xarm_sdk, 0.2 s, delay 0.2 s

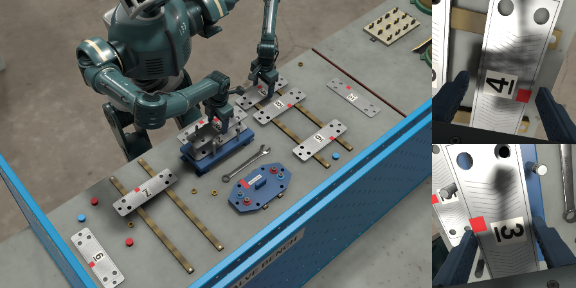R 311 48 955, -1 -1 -100, 100 -1 -1, 63. L 219 358 847, 0 0 -100, -100 3 0, 76. Base. Camera 1197 -698 2364, -47 39 -80, 64 77 0
right.set_servo_cartesian([310.8, 48.1, 955.3, -179.6, 0.6, 89.6])
right.set_gripper_position(484)
left.set_servo_cartesian([219.2, 357.9, 847.0, 179.9, -0.1, -91.8])
left.set_gripper_position(585)
base.move(0.0, 0.0, 0.0)

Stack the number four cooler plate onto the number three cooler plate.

right.set_servo_cartesian([310.7, 48.0, 903.0, -179.7, 0.6, 89.6])
right.set_gripper_position(410)
left.set_servo_cartesian([218.3, 358.0, 839.6, 179.9, -0.1, -91.4])
left.set_gripper_position(256)
